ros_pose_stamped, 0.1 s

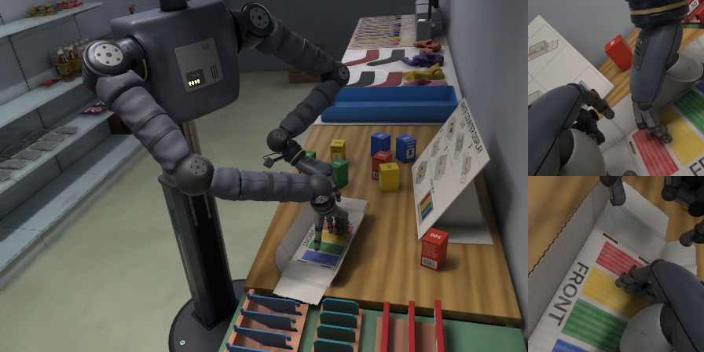R 410 118 27, 3 -18 -98, -30 94 -18, 93, tips 15 -7 124, 21 101 125, 4 101 125, -13 102 122, -28 101 104. L 348 193 97, 26 6 -96, -93 -25 -26, 44, tips 15 -8 118, 14 -91 123, 6 -43 75, -10 -40 66, -21 -39 59. Base. Camera 1106 -624 825, -68 54 -49, 67 74 -12
right_pose: {position: {x: 0.4100, y: 0.1180, z: 0.0268}, orientation: {x: 0.150, y: -0.984, z: 0.093, w: 0.001}}
right_gripper: {position: 0.0935}
right_thumb: {thumb_x: 0.0151, thumb_y: -0.0073, thumb_z: 0.1243}
right_index: {index_x: 0.0205, index_y: 0.1012, index_z: 0.1250}
right_middle: {middle_x: 0.0040, middle_y: 0.1012, middle_z: 0.1246}
right_ring: {ring_x: -0.0126, ring_y: 0.1015, ring_z: 0.1217}
right_little: {little_x: -0.0281, little_y: 0.1013, little_z: 0.1040}
left_pose: {position: {x: 0.3476, y: 0.1932, z: 0.0972}, orientation: {x: -0.786, y: 0.604, z: -0.083, w: 0.104}}
left_gripper: {position: 0.0439}
left_thumb: {thumb_x: 0.0154, thumb_y: -0.0085, thumb_z: 0.1178}
left_index: {index_x: 0.0144, index_y: -0.0913, index_z: 0.1230}
left_middle: {middle_x: 0.0062, middle_y: -0.0434, middle_z: 0.0747}
left_ring: {ring_x: -0.0096, ring_y: -0.0401, ring_z: 0.0660}
left_little: {little_x: -0.0211, little_y: -0.0389, little_z: 0.0592}
base: {forward: 0.0000, left: 0.0000, turn_left: 0.000}

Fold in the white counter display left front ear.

right_pose: {position: {x: 0.4106, y: 0.1106, z: 0.0080}, orientation: {x: 0.147, y: -0.981, z: 0.129, w: 0.008}}
right_gripper: {position: 0.0958}
right_thumb: {thumb_x: 0.0152, thumb_y: -0.0071, thumb_z: 0.1246}
right_index: {index_x: 0.0205, index_y: 0.1013, index_z: 0.1250}
right_middle: {middle_x: 0.0004, middle_y: 0.1134, middle_z: 0.1254}
right_ring: {ring_x: -0.0125, ring_y: 0.1017, ring_z: 0.1216}
right_little: {little_x: -0.0281, little_y: 0.1014, little_z: 0.1042}
left_pose: {position: {x: 0.3360, y: 0.2048, z: 0.1052}, orientation: {x: -0.772, y: 0.615, z: -0.119, w: 0.105}}
left_gripper: {position: 0.0690}
left_thumb: {thumb_x: 0.0158, thumb_y: 0.0116, thumb_z: 0.1232}
left_index: {index_x: 0.0155, index_y: -0.1041, index_z: 0.1239}
left_middle: {middle_x: 0.0062, middle_y: -0.0434, middle_z: 0.0748}
left_ring: {ring_x: -0.0097, ring_y: -0.0402, ring_z: 0.0660}
left_little: {little_x: -0.0207, little_y: -0.0389, little_z: 0.0599}
base: {forward: 0.0001, left: 0.0000, turn_left: 0.000}
